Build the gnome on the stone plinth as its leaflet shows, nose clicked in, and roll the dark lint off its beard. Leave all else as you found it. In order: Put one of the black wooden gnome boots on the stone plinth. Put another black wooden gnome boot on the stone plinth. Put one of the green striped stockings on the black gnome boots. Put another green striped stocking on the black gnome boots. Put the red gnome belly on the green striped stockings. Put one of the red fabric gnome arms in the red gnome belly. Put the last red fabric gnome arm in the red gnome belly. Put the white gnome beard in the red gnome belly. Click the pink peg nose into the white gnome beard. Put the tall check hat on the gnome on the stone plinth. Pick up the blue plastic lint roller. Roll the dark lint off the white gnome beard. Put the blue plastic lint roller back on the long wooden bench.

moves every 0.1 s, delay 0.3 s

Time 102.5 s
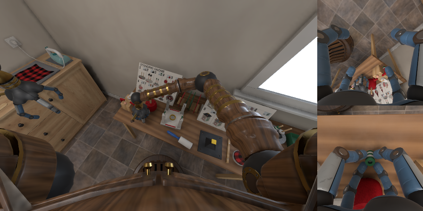C557 R465707351500600500466500594028t500477679i523500679m500525679r478500679e562598347 L339630332500600500411500545130t500575679i574500679m500426679r425500679e329569228 E500557

Rt500502499i495500498m500497499r505500498
Rt500506496i489500494m500492495r511500494
Rt500509495i484499492m500487492r516500492
Rt500510494i483499490m500485491r517500490
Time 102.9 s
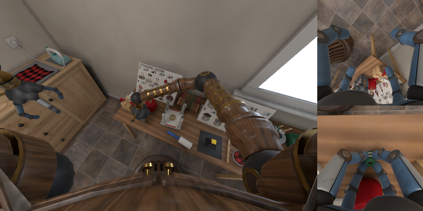C557 R465707351500600500466500594020t500481680i520500680m500521680r480500680e562598347 L339630332500600500411500545130t500575679i574500679m500426679r425500679e329569228 E500557

Ri483499491r517500491
Ri484499491m501487493
Rr516501491
hold
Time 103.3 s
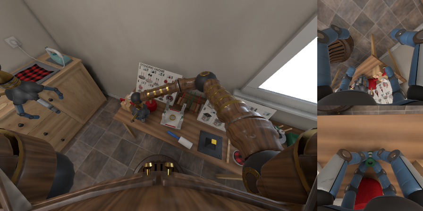C557 R465707351500600500466500594017t500482678i518500679m499519678r482499679e562598347 L339630332500600500411500545130t500575679i574500679m500426679r425500679e329569228 E500557

hold
R501489499
R501476499
R501461499e503479506
